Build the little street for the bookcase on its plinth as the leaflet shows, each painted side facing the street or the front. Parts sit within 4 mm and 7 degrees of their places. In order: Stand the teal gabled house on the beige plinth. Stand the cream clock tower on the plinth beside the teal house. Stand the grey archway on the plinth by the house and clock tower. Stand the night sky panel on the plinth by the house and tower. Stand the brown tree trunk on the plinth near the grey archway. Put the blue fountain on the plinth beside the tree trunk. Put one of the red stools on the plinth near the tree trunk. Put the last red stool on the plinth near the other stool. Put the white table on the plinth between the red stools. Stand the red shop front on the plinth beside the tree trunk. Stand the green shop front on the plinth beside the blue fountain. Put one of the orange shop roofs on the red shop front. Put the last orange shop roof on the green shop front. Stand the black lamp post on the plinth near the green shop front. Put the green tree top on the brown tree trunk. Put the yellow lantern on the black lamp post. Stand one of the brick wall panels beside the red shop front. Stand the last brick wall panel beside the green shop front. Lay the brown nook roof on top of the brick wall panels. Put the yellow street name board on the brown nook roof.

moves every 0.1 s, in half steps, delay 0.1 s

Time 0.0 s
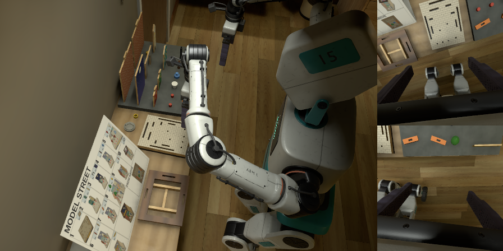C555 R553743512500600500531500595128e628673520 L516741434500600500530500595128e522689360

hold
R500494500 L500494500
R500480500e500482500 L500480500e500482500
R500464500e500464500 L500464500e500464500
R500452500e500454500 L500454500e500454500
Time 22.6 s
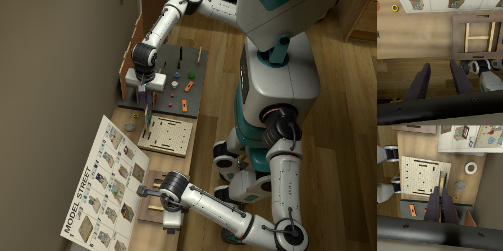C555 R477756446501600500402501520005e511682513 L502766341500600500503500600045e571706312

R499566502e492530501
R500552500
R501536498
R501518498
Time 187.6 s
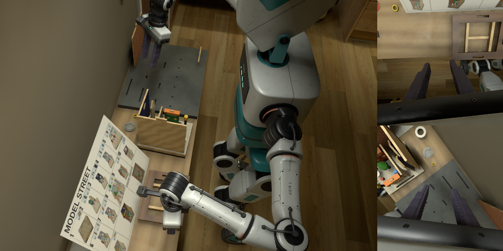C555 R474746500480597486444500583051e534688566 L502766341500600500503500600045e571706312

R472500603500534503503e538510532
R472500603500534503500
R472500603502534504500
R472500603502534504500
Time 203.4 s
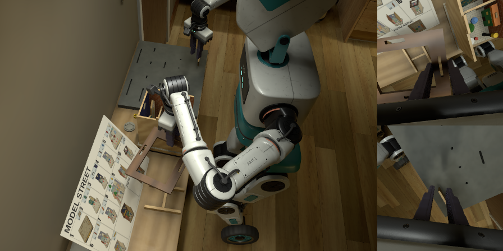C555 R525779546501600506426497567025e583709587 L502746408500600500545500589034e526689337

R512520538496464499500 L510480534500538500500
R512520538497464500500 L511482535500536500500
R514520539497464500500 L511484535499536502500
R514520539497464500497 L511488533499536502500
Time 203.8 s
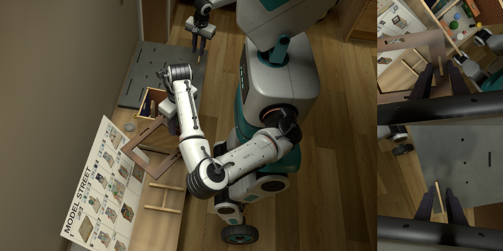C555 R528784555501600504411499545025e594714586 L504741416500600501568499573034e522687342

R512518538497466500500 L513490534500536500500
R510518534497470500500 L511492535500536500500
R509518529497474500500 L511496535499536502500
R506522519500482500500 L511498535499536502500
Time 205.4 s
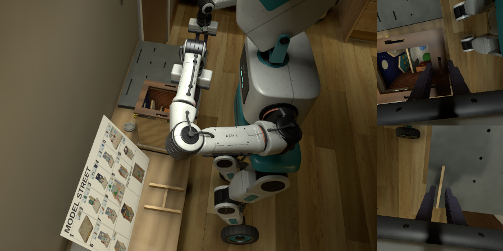C555 R531792565500600500401500514022e604718584 L515746444499600500598501480034e508689369

hold
hold
hold
L500500500
L498504499
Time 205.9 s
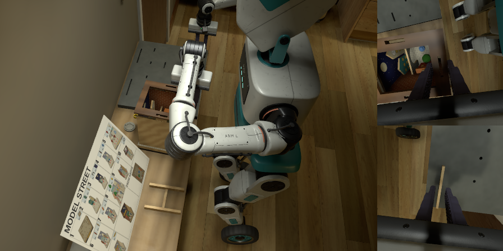C555 R531792565500600500401500514022e604718584 L515747444500600500598500479034e508689370

L498508499
L498510499
L500510500
L500510500
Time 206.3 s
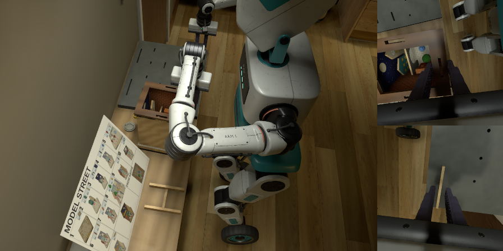C555 R531792565500600500401500514022e604718584 L514749444500600500598500479034e508690370

L500510500
L500510500
L499508502
L500508500
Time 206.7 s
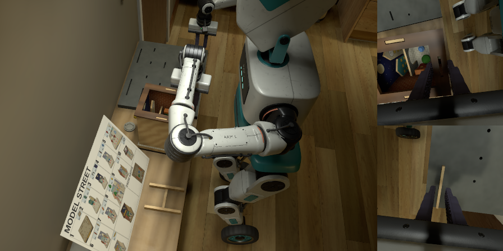C555 R531792565500600500401500514022e604718584 L514751444500600500598500479034e507692370

L500510500
hold
hold
L500502500
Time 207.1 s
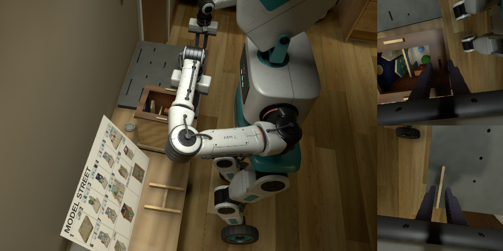C555 R532792565500600500401500514022e604718584 L514752444500600500598500479034e507693370

L498500499500500500510
L498500499500500500509
hold
hold
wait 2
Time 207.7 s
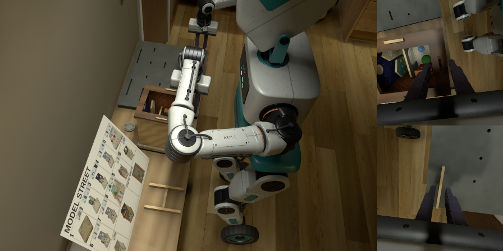C555 R531792565500600500401500514022e604718584 L514752444500600500598500479043e507693370

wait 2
R501510498 L500484500
R501522498 L501466496
R500530500 L500460473
R500530500e488484503 L498466444
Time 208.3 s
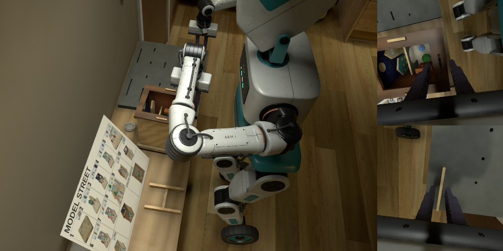C555 R532795565500600500401500514022e604718584 L514748443500600500598500479043e508691369

R501526498 L498482420
R500520500500500500478 L499498406e540508410
L500506401e549512407
R498502499 L499506403
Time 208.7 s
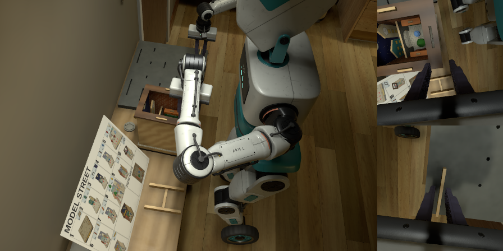C555 R532800565500600500401500514022e602715585 L514745425500600501598501479043e514691354

L499504403
L499504403
L499506403
L499506403
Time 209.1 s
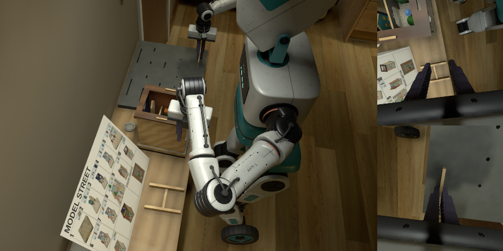C555 R532800564500600500401500514005e602715585 L513746404500600501598500479043e527696334

L499504403
L497504404
L498504417
L499504430
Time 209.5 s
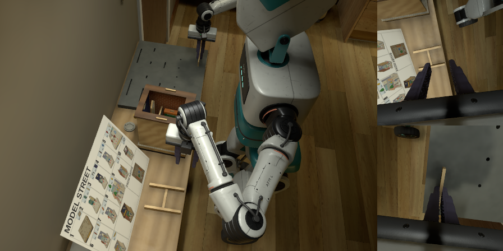C555 R532800564500600500401500514005e602715585 L512747383500600501598500479043e545701320

L500502448
L499502467
L499500484
L499500494
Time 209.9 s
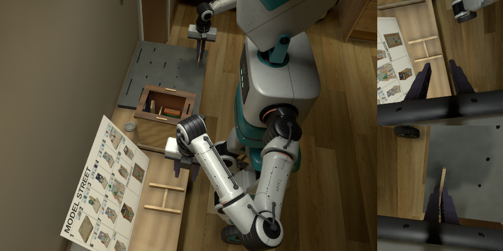C555 R532800564500600500401500514005e602715585 L512747373500600501598500479043e555703316

hold
hold
R500486500
R500468500
R500442500
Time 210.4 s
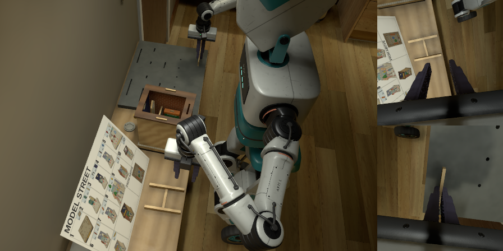C555 R531799565500600500401500514005e602715585 L512747373500600500598500479043e556703316

R500420500
R501406491e501508498
R498402479e488508503
R494408456
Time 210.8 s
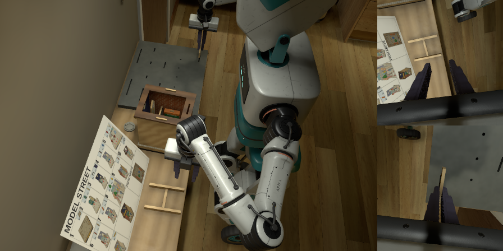C555 R532783564500600500401499514005e604716584 L512747373500600500598500479043e555703316

R494420434
R489436416498502499500
R487450405498502499500
R487456399
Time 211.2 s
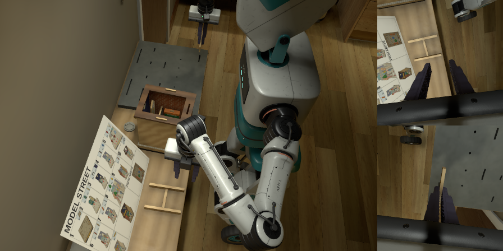C555 R530765551499600501401499515005e594713586 L512747373500600500598500479043e555703316

R487458399498502499500
R487458399
R488458397e398434478
R488462397e400426465
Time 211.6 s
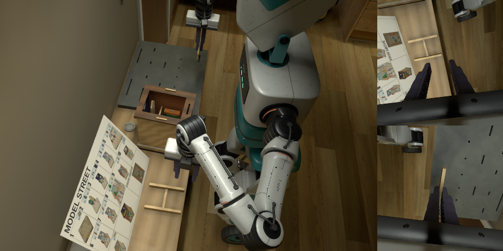C555 R527756529500600501401500516005e573702586 L512747373500600500598500479043e555703316

R488464397498502499500
R487468395
R487472392497502500500
R485476391e417440420
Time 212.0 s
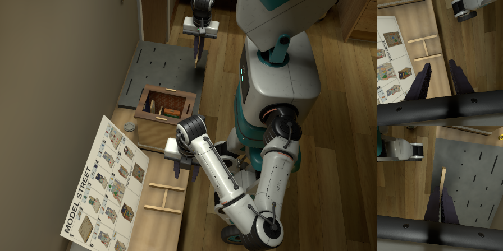C555 R524748507500600502401500517005e551686576 L512747373500600500598500479043e555703316

R485480391497502500500e424444413
R485484391e429454407
R485486391e437462403
R486488389497502500500e448468398
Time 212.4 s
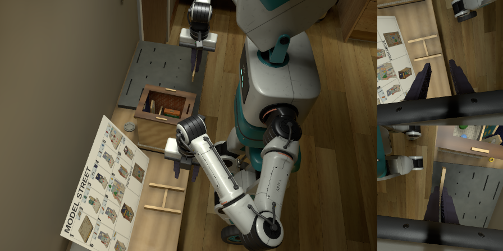C555 R520743484500600502402500518005e533674558 L512747373500600500598500479043e555703316

R486490389e454474396
R485490391e462480396
R487492392497502500500e470486397
R489502403e478494408
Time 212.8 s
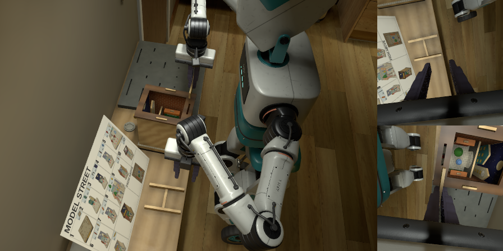C555 R517740461500600501402500519005e522667535 L512747373500600500598500479043e555703316

R489512420
R491524454
R496528482
R498520496
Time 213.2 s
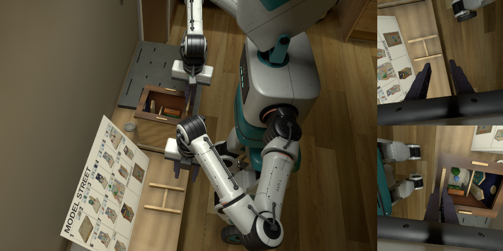C555 R515743445500600501402500520005e518668519 L512747373500600500598500479043e555703316

hold
hold
hold
hold
R500504500501502498500
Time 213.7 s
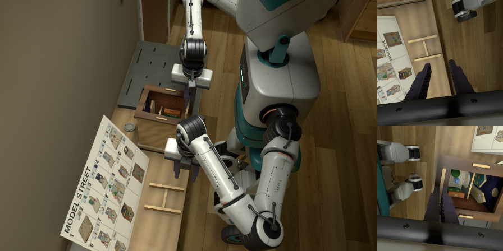C555 R515745444500600500402500520005e517669519 L512747373500600500598500479043e555703316

R497508500501504498500
R497510500
R500510500
R502510501
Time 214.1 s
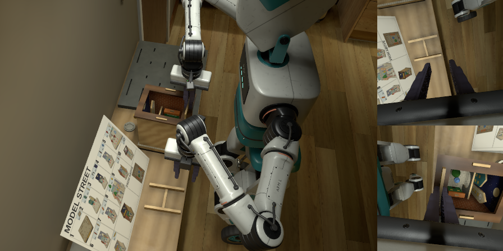C555 R514747444501600501402500521005e517670518 L512747373500600500598500479043e556703316

R500510500
R500510500
R500508500
hold
